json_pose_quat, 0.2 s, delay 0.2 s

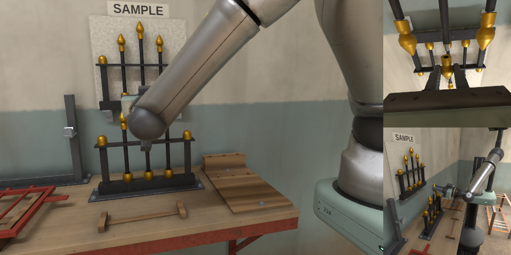R 545 -274 278, 1 -99 15, 100 0 -1, 25. Base. Camera 550 364 312, -21 -96 -19, -98 21 -1
{"arm": {"position": [0.545, -0.274, 0.278], "rotation": [0.533, 0.457, 0.466, -0.538], "gripper": 0.025}, "base": [0.000, 0.000, 0.000]}

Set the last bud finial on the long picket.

{"arm": {"position": [0.549, -0.279, 0.279], "rotation": [0.540, 0.451, 0.458, -0.543], "gripper": 0.000}}
